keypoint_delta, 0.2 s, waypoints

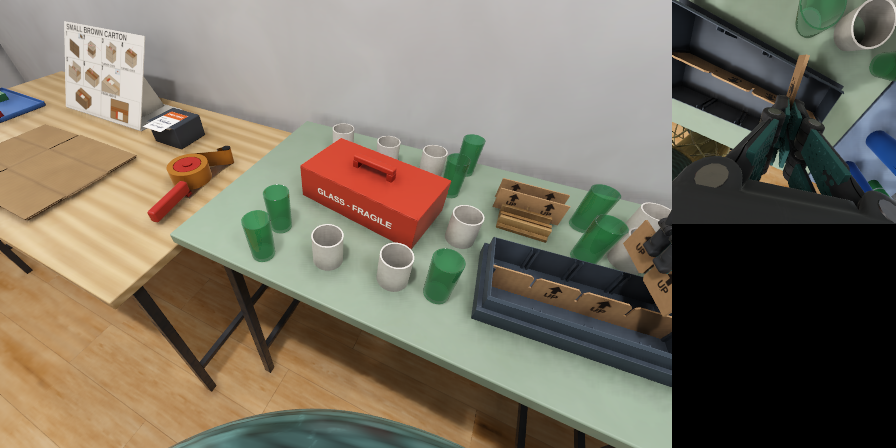R 458 337 284, 0 100 0, 97 0 -22, 2. Base. Camera 498, 0 70 71, 100 0 0

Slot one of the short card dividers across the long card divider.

R505518484505500500495500498 B500500500
